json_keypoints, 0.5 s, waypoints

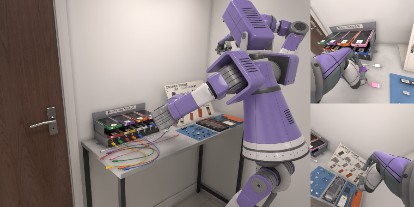R 400 -274 1332, 0 0 -100, 100 0 0, 11, tips 17 28 106, 17 66 108, 6 43 74, -10 40 66. L 465 98 937, 20 -30 -94, -80 -60 2, 5, tips 19 -32 107, 18 -59 108, 6 -45 63, -10 -43 56. Base. Camera -479 1000 1428, 74 -61 -27, -63 -77 1
{"right": {"points": [399.6, -273.6, 1451.6, 383.9, -273.6, 1331.5, 415.4, -273.6, 1331.6], "thumb": [17.4, 28.2, 106.5], "index": [17.4, 66.2, 107.5], "middle": [6.2, 43.2, 74.1], "ring": [-10.0, 40.3, 65.9]}, "left": {"points": [442.0, 133.5, 1049.0, 455.6, 90.6, 937.0, 475.3, 105.4, 936.5], "thumb": [19.0, -32.5, 106.6], "index": [18.1, -59.1, 108.2], "middle": [6.0, -45.2, 62.7], "ring": [-10.0, -42.6, 55.8]}, "base": [0.0, 0.0, 0.000]}

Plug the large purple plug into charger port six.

{"right": {"points": [400.5, -273.7, 1451.8, 385.0, -273.7, 1331.8, 415.8, -273.7, 1331.8], "thumb": [16.9, 28.2, 105.3], "index": [17.2, 66.3, 107.6], "middle": [5.7, 43.5, 74.0], "ring": [-10.1, 40.1, 66.6]}, "left": {"points": [439.4, 179.8, 1049.2, 468.6, 147.2, 937.0, 479.1, 164.2, 936.5], "thumb": [18.1, -35.5, 104.6], "index": [19.1, -54.1, 105.2], "middle": [6.0, -44.9, 63.1], "ring": [-10.0, -43.6, 55.8]}, "base": [0.2, -0.1, 0.000]}
